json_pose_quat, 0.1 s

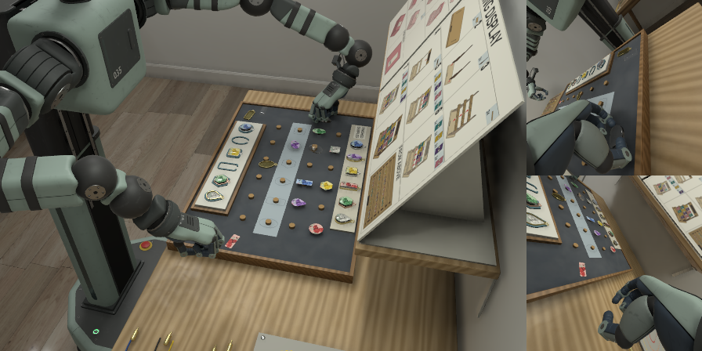R 417 -336 84, 1 -1 -100, 91 40 0, 8, tips 15 25 91, 15 54 91, 5 36 62, -8 34 56. L 553 245 19, 3 2 -100, 68 73 4, 11, tips 14 -22 91, 15 -55 92, 5 -37 54, -8 -35 48. Base. Camera 705 -895 805, -21 73 -65, 97 26 -3
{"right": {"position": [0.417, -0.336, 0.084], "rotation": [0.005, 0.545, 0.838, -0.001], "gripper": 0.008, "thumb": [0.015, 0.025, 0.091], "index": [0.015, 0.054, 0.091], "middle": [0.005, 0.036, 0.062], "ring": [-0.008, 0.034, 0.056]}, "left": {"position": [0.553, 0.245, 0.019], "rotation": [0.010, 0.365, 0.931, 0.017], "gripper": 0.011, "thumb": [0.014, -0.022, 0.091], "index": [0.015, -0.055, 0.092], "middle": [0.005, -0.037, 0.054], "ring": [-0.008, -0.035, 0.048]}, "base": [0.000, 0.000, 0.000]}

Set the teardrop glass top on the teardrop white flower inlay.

{"right": {"index": [0.015, 0.054, 0.092]}, "left": {"position": [0.553, 0.245, 0.020], "gripper": 0.000, "thumb": [0.015, -0.025, 0.090], "index": [0.015, -0.051, 0.090]}}
